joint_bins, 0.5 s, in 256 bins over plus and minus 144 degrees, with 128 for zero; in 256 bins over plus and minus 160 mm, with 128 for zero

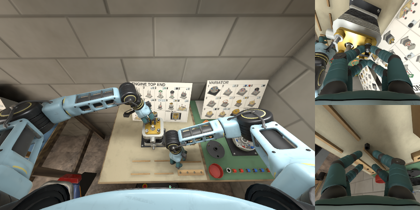R joints 65 27 -116 108 -114 81 -54, 256 -129 848, -20 -28 -94, 82 -58 0, 21, tips 18 -19 131, 19 19 131, -19 18 131, -19 -19 131. L joints 71 40 -85 110 -105 69 89, 437 43 1022, 8 -32 -94, 94 33 -3, 7, tips 18 12 130, 19 -12 130, -19 -6 128, -19 5 128. Torso joints 832. Base. Head 0 52. Camera 130 0 1526, 62 0 -79, 0 -100 0

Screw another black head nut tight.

128 128 128 128 128 128 128 48 128 128 128 128 128 128 128 128 128 128 128 128 130 118 127 113 141 144 66 0 128 127 128 128 128 128 128 128 128 128 128 128 128 128 128 128 128 128
